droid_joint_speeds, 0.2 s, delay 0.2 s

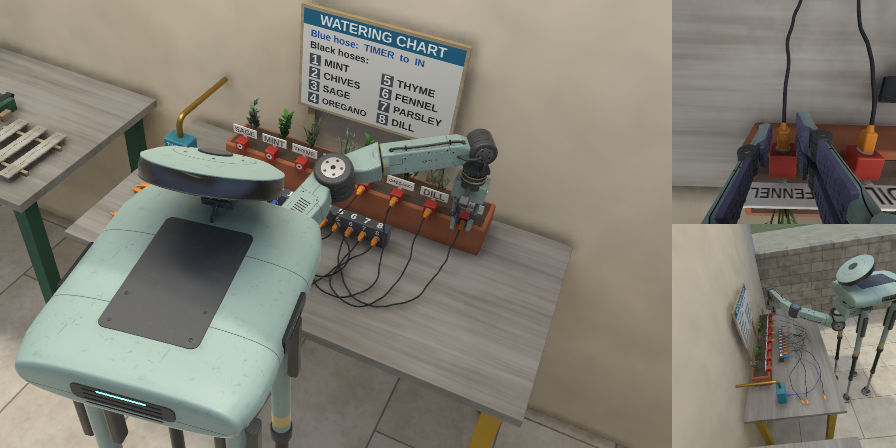R joints 17 110 91 54 -107 -100 -63, 682 -456 138, 0 0 -100, 16 99 0, 26. Torso joints 592. Base. Camera -701 -386 1320, 72 14 -67, 25 -97 6

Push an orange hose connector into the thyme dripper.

[-0.63, 0.11, -0.22, 0.73, -0.14, 0.00, -0.49, 0.78, 0.001, 0.000, 0.000, 0.00]
